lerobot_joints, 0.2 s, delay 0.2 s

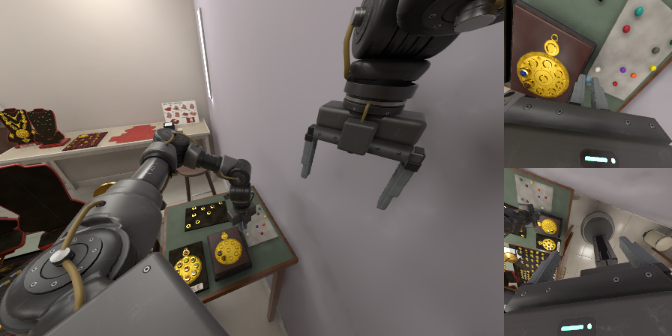R joints 158 -10 -117 90 -39 66 -154, 380 75 538, 0 0 -100, 0 -100 0, 110. L joints 90 52 -115 109 -66 -8 38, 454 374 91, 1 0 -100, 96 -28 1, 12. Torso joints 882. Base. Camera 119 55 716, 65 52 -56, 62 -78 0
{"right_j1.pos": 158.1, "right_j2.pos": -10.3, "right_j3.pos": -117.0, "right_j4.pos": 89.7, "right_j5.pos": -39.3, "right_j6.pos": 66.2, "right_j7.pos": -154.4, "right_grip.pos": 100, "left_j1.pos": 89.9, "left_j2.pos": 52.3, "left_j3.pos": -114.9, "left_j4.pos": 108.6, "left_j5.pos": -66.1, "left_j6.pos": -8.1, "left_j7.pos": 38.3, "left_grip.pos": 11, "t1.pos": 881.8, "forward.pos": 0.0, "left.pos": 0.0, "turn_left.pos": 0.0}

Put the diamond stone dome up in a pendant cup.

{"right_j1.pos": 158.0, "right_j2.pos": -10.3, "right_j3.pos": -117.1, "right_j4.pos": 89.7, "right_j5.pos": -39.3, "right_j6.pos": 66.1, "right_j7.pos": -154.5, "right_grip.pos": 100, "left_j1.pos": 87.4, "left_j2.pos": 54.2, "left_j3.pos": -114.8, "left_j4.pos": 121.7, "left_j5.pos": -67.4, "left_j6.pos": -15.0, "left_j7.pos": 48.5, "left_grip.pos": 0, "t1.pos": 881.7, "forward.pos": 0.0, "left.pos": 0.0, "turn_left.pos": 0.0}
